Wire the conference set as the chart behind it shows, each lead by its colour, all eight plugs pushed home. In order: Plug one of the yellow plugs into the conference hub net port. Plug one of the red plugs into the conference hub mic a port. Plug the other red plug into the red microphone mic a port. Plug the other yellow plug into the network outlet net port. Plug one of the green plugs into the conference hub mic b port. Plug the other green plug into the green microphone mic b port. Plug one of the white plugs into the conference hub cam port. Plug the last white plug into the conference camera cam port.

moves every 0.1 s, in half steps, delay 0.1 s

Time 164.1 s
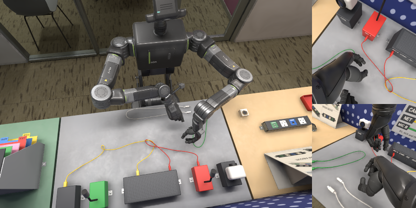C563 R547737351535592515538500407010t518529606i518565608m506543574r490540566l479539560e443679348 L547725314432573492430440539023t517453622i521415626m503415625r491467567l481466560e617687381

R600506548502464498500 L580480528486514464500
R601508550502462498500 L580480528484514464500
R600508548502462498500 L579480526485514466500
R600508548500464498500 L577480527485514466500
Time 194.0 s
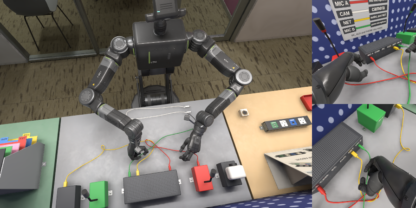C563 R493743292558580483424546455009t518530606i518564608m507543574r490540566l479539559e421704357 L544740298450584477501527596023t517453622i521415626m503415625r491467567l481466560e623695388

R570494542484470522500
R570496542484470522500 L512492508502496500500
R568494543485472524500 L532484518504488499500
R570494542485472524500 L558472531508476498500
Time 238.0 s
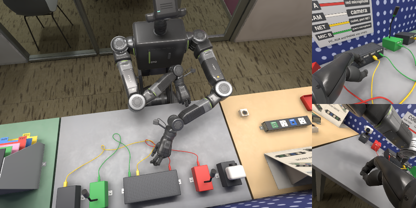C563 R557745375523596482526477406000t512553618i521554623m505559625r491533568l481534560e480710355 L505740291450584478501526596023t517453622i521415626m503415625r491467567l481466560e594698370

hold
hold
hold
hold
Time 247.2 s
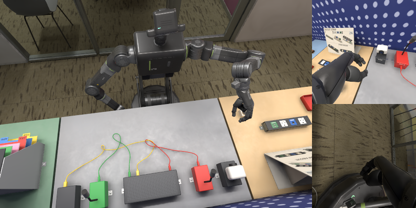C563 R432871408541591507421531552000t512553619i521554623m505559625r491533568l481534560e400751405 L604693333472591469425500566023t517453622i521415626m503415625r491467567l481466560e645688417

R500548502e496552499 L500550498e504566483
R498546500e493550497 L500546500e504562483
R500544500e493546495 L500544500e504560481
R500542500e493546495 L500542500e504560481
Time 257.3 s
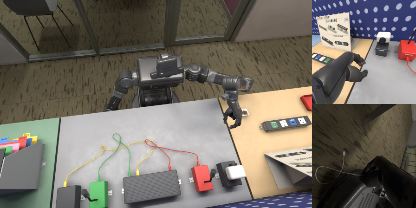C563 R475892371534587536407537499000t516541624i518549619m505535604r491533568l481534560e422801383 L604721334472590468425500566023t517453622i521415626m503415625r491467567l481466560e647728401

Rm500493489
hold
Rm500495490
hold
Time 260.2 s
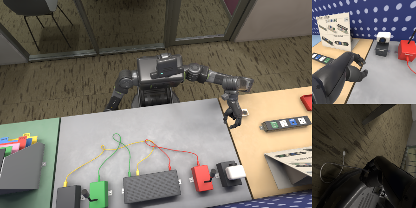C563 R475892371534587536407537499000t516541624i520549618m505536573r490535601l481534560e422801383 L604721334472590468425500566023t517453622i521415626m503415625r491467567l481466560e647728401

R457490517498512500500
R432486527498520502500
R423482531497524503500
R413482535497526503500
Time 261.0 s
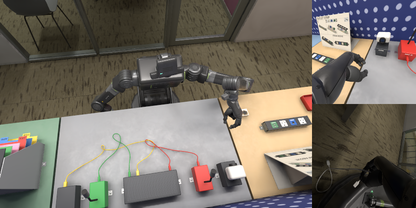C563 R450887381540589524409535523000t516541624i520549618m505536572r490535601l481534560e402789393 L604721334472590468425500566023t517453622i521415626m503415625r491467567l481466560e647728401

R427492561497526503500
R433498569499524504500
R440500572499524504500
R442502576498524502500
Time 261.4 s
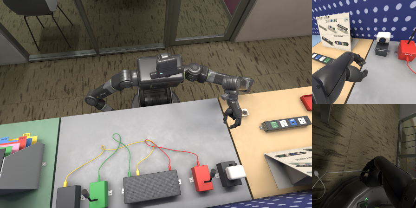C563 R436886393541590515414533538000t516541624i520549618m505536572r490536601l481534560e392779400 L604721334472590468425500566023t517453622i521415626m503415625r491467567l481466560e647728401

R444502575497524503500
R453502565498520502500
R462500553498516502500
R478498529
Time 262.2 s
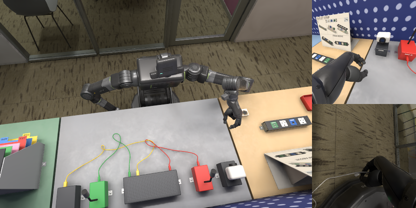C563 R424887409541591506421532552000t516541624i520549618m505536572r490536601l481534560e386770406 L604721334472591468425500566023t517453622i521415626m503415625r491467567l481466560e647728401

hold
hold
hold
hold
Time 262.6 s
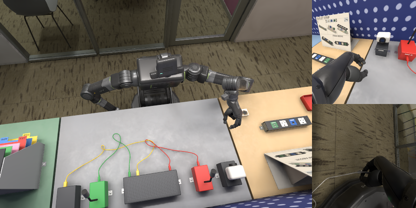C563 R424887409541591507421532552000t516541624i520549618m505536572r490536601l481534560e386770406 L604721334472591468425500566023t517453622i521415626m503415625r491467567l481466560e647728401

hold
hold
hold
hold
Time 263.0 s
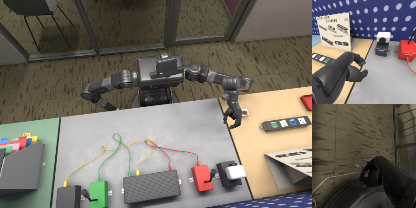C563 R424887409541591507421532552000t516541624i520549618m505536572r490536601l481534560e386770406 L604721334472591468425500566023t517453622i521415626m503415625r491467567l481466560e647728401

hold
hold
hold
hold
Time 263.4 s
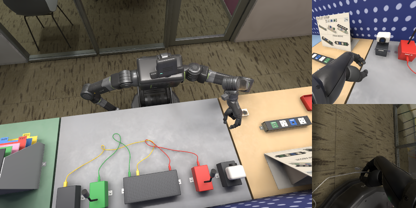C563 R424887409541591507421532552000t516541624i520549618m505536572r490536601l481534560e386770406 L604721334472591468425500566023t517453622i521415626m503415625r491467567l481466560e647728401

hold
hold
hold
hold
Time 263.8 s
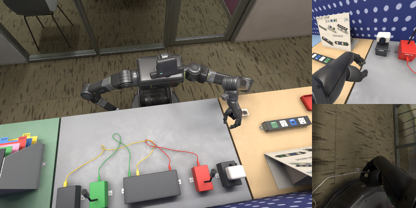C563 R424887409541591507421532552000t516541624i520549618m505536572r490536601l481534560e386770406 L604721334472591468425500566023t517453622i521415626m503415625r491467567l481466560e647728401

hold
hold
R500496500 L500494502
R500488498e502492508 L499484504498500500500e498492502
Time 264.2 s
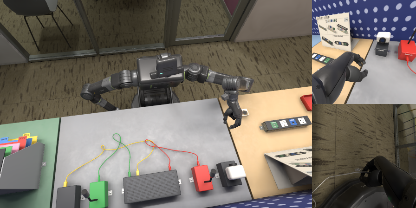C563 R424887409541591507421532552000t516541624i520549618m505536572r490536601l481534560e386770406 L604721334472591468425500566023t517453622i521415626m503415625r491467567l481466560e647728401

R501476496498500500500e501478514 L499468506e497476507
R501462496e504464520 L498454509e495460513
R500452498e505454522 L500446508498500498500e493448516
R500440498e501446522 L499438504e493442516
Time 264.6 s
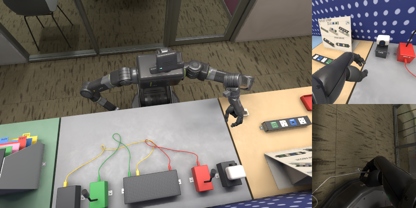C563 R424882408541591506421532552000t516541624i520549618m505536572r490536601l481534560e386766408 L603714335472590467425501566023t517453622i521415626m503415625r491467567l481466560e646724402

R500438500500500500500e498446519 L500438502e492442512
R500448502e501452516 L500450500e492448512
R500452500e503454514 L500450500e493448514
R500454502e503456516 L500452500e493448516
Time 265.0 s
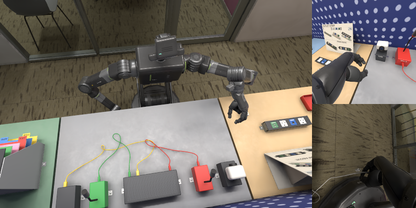C563 R424871407541591505421533552000t516541624i520549618m505536572r490536601l481534560e386756412 L603703335472590467425501566023t517453622i521415626m503415625r491467567l481466560e645713405

R500454502e503458516 L500454502e495450515
R500456502e503458514 L500458500e495454515
R498456502e502458512 L500458500e495452513
R500456502e502458512 L500458498e494452511
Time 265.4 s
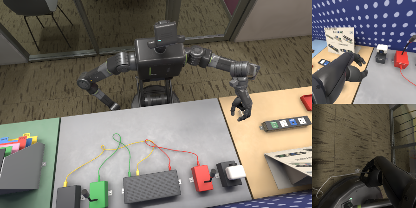C563 R424862408541591505421533552000t516541624i520549618m505536572r490536601l481534560e387748415 L603694335472590466425501566023t517453622i521415626m503415625r491467567l481466560e644703408

R500456502e502460512 L500460498e494454511
R500458502e504460509 L502460498e494456511
R500458502e504460509 L502460500e494454511
R500456502e504458509 L502460498502500502500e494454509
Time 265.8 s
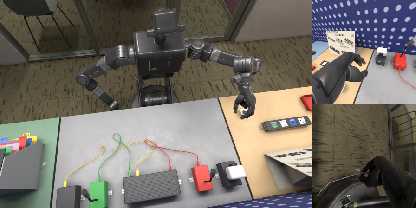C563 R424854408541591506421533552000t516541624i520549618m505536572r490536601l481534560e388739417 L604686335472590466425501566023t517453622i521415626m503415625r491467567l481466560e643694410

R498456502e504458511 L499462496e494452509
R499466504502500500500e508464510 L501470496e497456513
R501480504e508480507 L502482498e498472511
L502494498
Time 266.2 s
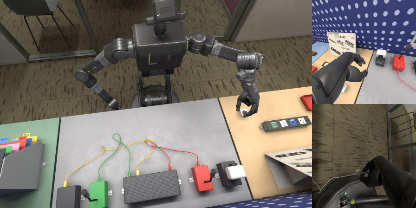C563 R424847408541591506421533552000t516541624i520549618m505536572r490536601l481534560e389732419 L603680334472590468425500566023t517453622i521415626m503415625r491467567l481466560e642685412

hold
hold
hold
hold
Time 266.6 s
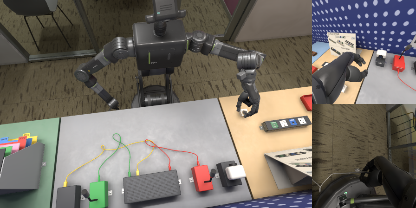C563 R424846409541591506421532552000t516541624i520549618m505536572r490536601l481534560e389731420 L604679334472590468425500566023t517453622i521415626m503415625r491467567l481466560e642683413

hold
hold
hold
hold
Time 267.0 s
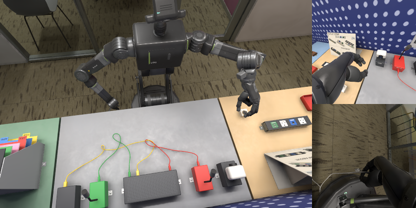C563 R424846409541591506421532552000t516541624i520549618m505536572r490536601l481534560e389731420 L604679334472590467425500566023t517453622i521415626m503415625r491467567l481466560e642683413

hold
hold
hold
R520490506503496493500
R541482512503490487500
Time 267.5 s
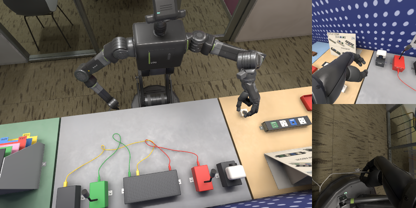C563 R424846409541591506421533552000t516541624i520549618m505536572r490536601l481534560e389731420 L604679334472590467425500566023t517453622i521415626m503415625r491467567l481466560e642683413

R565470517504482479500
R576460521505478474500
R576450523506476470500
R572444521506476470500
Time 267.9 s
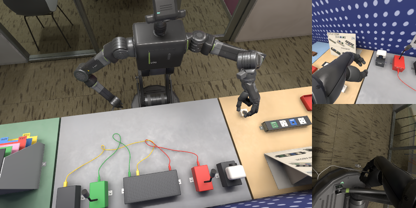C563 R435841412551585513420541545000t516541624i520549618m505536572r490536601l481534560e388730419 L604679334472590467425500566023t517453622i521415626m503415625r491467567l481466560e642683413

R559436520504476471500
R550428522504476469500
R535424521502478471500
R523420522502480473500
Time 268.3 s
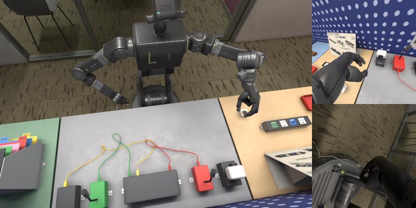C563 R448828417564573525424556533000t516541624i520549618m505536572r490536601l481534560e385725419 L604679334472590467425500566023t517453622i521415626m503415625r491467567l481466560e642683413

R507414523504478472500
R495408526504478472500
R485408524504478472500
R482408520505480474500
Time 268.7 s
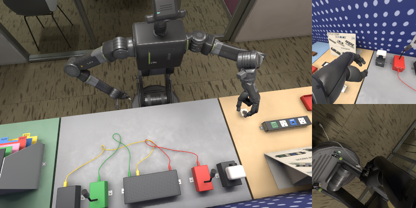C563 R451811422571560536431568524000t516541624i520549618m505536572r490536601l481534560e380712417 L604679334472590467425500566023t517453622i521415626m503415625r491467567l481466560e642683413

R478406513502480473500
R479406507502482473500
R483406496500484471500
R488406484498484470500
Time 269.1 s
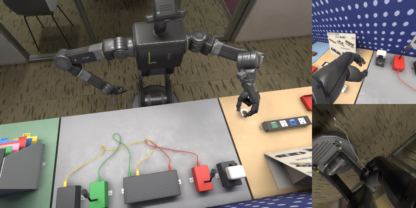C563 R447793425575546547441579516000t516541624i520549618m505536572r490536601l481534560e375692415 L603679334472590467425500566023t517453622i521415626m503415625r491467567l481466560e642683413

R499410467493484467500
R507416456489486466500
R517422445487488466500
R522424438483488467500
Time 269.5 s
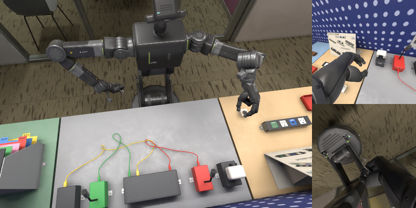C563 R446775420578532554457590508000t516541624i520549618m505536572r490536601l481534560e376673413 L604679334472590467425500566023t517453622i521415626m503415625r491467567l481466560e642683413

R527430435481488469500
R527432433480490472500
R531434432478490472500
R530432428476490474500
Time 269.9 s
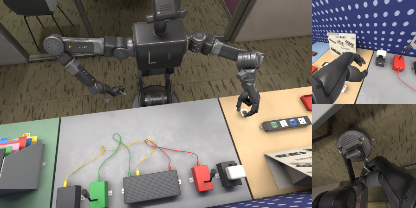C563 R451760408579523557476597493000t516541624i520549618m505536572r490536601l481534560e377666415 L604679334472590467425500566023t517453622i521415626m503415625r491467567l481466560e642683413

R531434432477490476500
R531434432475492479500
R531432436473490479500
R531426434472490482500
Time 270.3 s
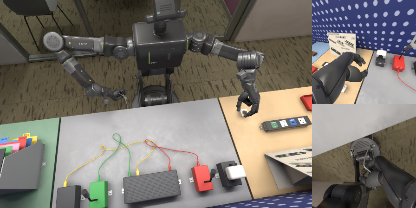C563 R457747395579520558493597476000t516541624i520549618m505536572r490536601l481534560e377665418 L604679334472590467425500566023t517453622i521415626m503415625r491467567l481466560e642683413

R532424438472490483500
R530424440472490483500
R529422445472490485500
R527420445471490488500
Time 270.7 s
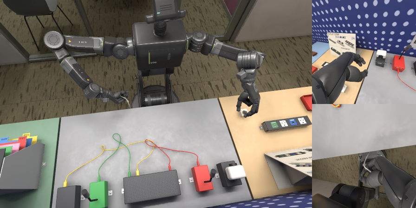C563 R462733383577523560506590458000t516541624i520549618m505536572r490536601l481534560e376668419 L604679334472590467425500566023t517453622i521415626m503415625r491467567l481466560e642683413

R528418447469492490500
R526416451469492490500
R527412455468492493500
R526410458466492493500
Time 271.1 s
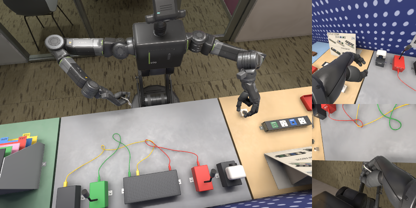C563 R468717372575530560516579441000t516541624i520549618m505536572r490536601l481534560e375673417 L604679334472590467425500566023t517453622i521415626m503415625r491467567l481466560e642683413

R526408458466492495500
R525408462466494495500
R524408466467496497500e521574428
R522408469467496497500e530554420
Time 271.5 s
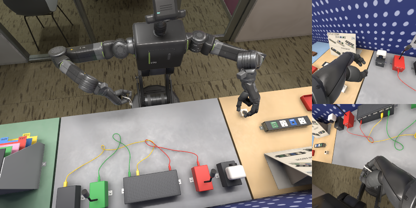C563 R472700364572541555522563425000t516541624i520549618m505536572r490536601l481534560e376686408 L604679334472590467425500566023t517453622i521415626m503415625r491467567l481466560e642683413

R523404473465496499500
R525402474463496500500
R524398477463498500500
R522400479465498501500
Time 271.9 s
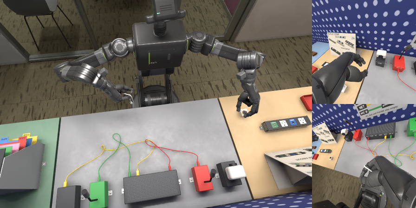C563 R477682358572553546524543413000t516541624i520549618m505536572r490536601l481534560e383695391 L603679334472590467425500566023t517453622i521415626m503415625r491467567l481466560e642683413

R521402481465500501500
R521402483466500503500
R521402485466502503500
R522400487466502503500
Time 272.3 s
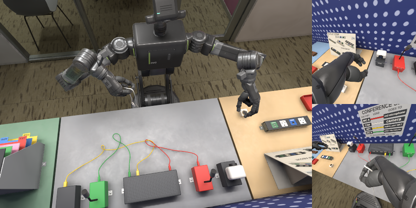C563 R481663353570563533524522406000t516541624i520549618m505536572r490536601l481534560e393689376 L604679334472590467425500566023t517453622i521415626m503415625r491467567l481466560e642683413

R522400489466502503500
R523402491466502505500
R525402493467502507500
R525400493467502507500
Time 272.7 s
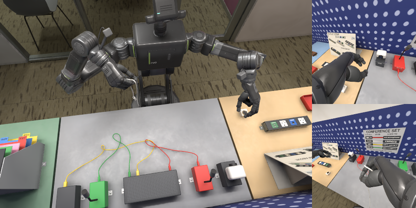C563 R485645349569571517523501403000t516541624i520549618m505536572r490536601l481534560e403676366 L604679334472590467425500566023t517453622i521415626m503415625r491467567l481466560e642683413

R525400493467504509500
R525402491467504509500
R525404491470506511500
R525404491470506511500
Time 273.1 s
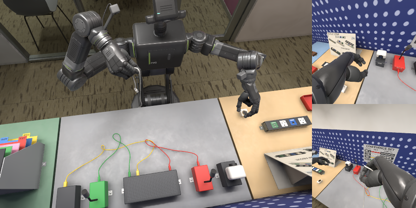C563 R490626347564577499522481404000t516541624i520549618m505536572r490536601l481534560e413660362 L604679334472590467425500566023t517453622i521415626m503415625r491467567l481466560e642683413

R525404491470506513500
R525406491470504513500
R524406489470504514500
R526404486468506515500
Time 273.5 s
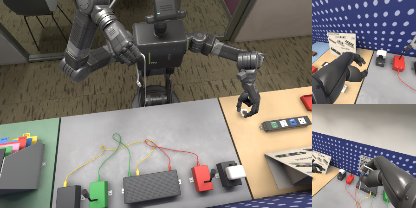C563 R495607344557580482521464409000t516541624i520549618m505536572r490536601l481534560e423645364 L604679334472590467425500566023t517453622i521415626m503415625r491467567l481466560e642683413

R525404484469506517500
R523408485469504517500
R519422486474502514500
R514438487480502510500
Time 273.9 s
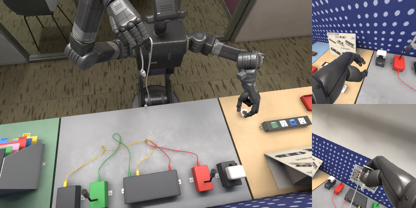C563 R500589339546581464524450417000t516541624i520549618m505536572r490536601l481534560e433631370 L604679334472590467425500566023t517453622i521415626m503415625r491467567l481466560e642683413

R505466493487502507500
R498486498
R496498501
hold
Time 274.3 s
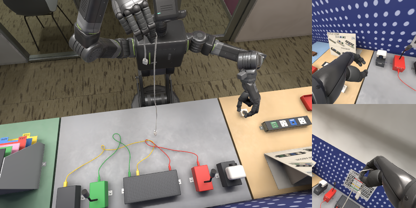C563 R502581337541580456526443422000t516541624i520549618m505536572r490536601l481534560e438625374 L604679334472590467425500566023t517453622i521415626m503415625r491467567l481466560e642683413

hold
hold
hold
R495496505
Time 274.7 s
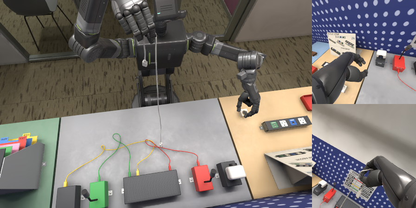C563 R502581337541580456526443422000t516541624i520549618m505536572r490536601l481534560e438626373 L604679334472590467425500566023t517453622i521415626m503415625r491467567l481466560e642683413

hold
hold
hold
hold
